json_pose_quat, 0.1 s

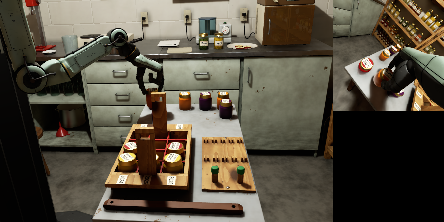R 361 377 118, 1 0 -100, 78 62 1, 27, tips 20 24 149, 19 87 150, 8 54 76, -13 51 68. Base. Camera 952 -715 531, -40 83 -38, 91 42 -5
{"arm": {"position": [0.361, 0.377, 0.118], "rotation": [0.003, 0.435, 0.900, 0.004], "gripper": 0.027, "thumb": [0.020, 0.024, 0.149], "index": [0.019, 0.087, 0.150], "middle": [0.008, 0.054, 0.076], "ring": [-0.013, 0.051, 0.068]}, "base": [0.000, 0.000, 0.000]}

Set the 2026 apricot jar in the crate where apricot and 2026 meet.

{"arm": {"position": [0.362, 0.367, 0.167], "rotation": [0.002, 0.435, 0.901, 0.002], "gripper": 0.012, "thumb": [0.021, 0.039, 0.146], "index": [0.021, 0.072, 0.147], "ring": [-0.013, 0.051, 0.067]}}
